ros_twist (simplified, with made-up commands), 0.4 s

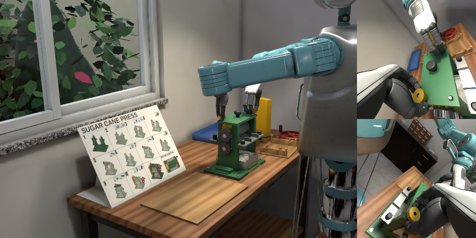R 397 -74 236, 0 -1 -100, 1 100 -1, 35, tips 15 22 124, 21 71 125, 4 72 125. L 461 78 236, -1 1 -100, -59 81 1, 34, tips 16 -22 124, 21 -71 125, 4 -71 125. Base. Camera -343 1433 647, 58 -77 -26, -80 -60 -2

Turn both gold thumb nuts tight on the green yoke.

right_twist: {linear: {x: 0.001, y: -0.001, z: 0.000}, angular: {x: 0.00, y: -0.01, z: 1.87}}
right_gripper: {position: 0.035}
right_thumb: {thumb_x: 0.000, thumb_y: -0.003, thumb_z: -0.001}
right_index: {index_x: 0.000, index_y: 0.000, index_z: 0.000}
right_middle: {middle_x: 0.000, middle_y: -0.003, middle_z: 0.000}
left_twist: {linear: {x: 0.001, y: -0.002, z: 0.000}, angular: {x: -0.01, y: -0.02, z: 1.88}}
left_gripper: {position: 0.034}
left_thumb: {thumb_x: -0.003, thumb_y: 0.000, thumb_z: 0.000}
left_index: {index_x: 0.000, index_y: 0.000, index_z: 0.000}
left_middle: {middle_x: 0.000, middle_y: 0.000, middle_z: 0.000}
cmd_vel: {linear: {x: 0.000, y: 0.000}, angular: {z: 0.000}}
